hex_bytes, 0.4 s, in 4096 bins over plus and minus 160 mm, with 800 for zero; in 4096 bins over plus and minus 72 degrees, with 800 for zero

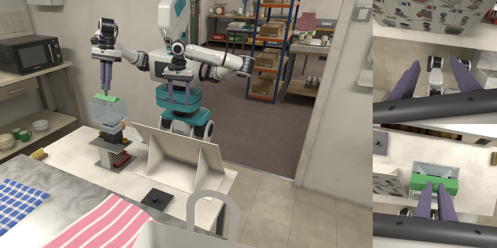R -363 400 1070, -12 97 -21, -90 -1 45, 13. L -33 492 1111, 0 100 0, -98 0 19, 66. Base. Camera 810, 0 48 88, 100 0 0

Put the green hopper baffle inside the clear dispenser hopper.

7F680E8688567ED814FF78008008008008008007CA800800800
